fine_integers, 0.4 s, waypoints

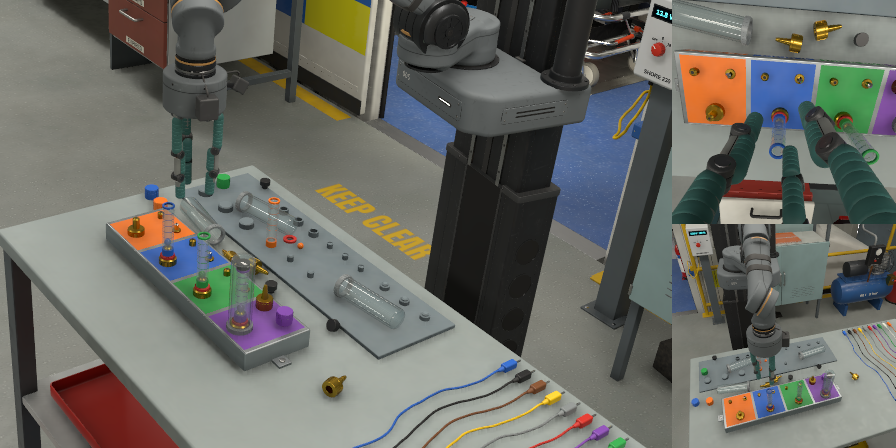R 639 91 178, 0 0 -100, -83 56 0, 42. Base. Camera 1232 1496 990, -46 -74 -50, -87 48 9
63936,9087,17799,-14728,27729,53,4187,0,0,0

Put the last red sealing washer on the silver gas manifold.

47531,7555,15840,-20462,23915,45,4186,-3,8,2
